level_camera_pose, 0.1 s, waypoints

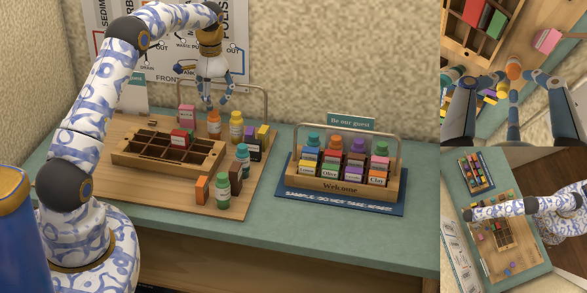R -53 954 1541, 0 100 -1, 27 1 96, 37, tips 0 -26 146, 23 13 147, -23 13 146. Base. Camera 1091, -2 58 81, 100 3 0
R487739635500600499527501596037t500500500i500500500m500500500 B500500500

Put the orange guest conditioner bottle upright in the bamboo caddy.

hold
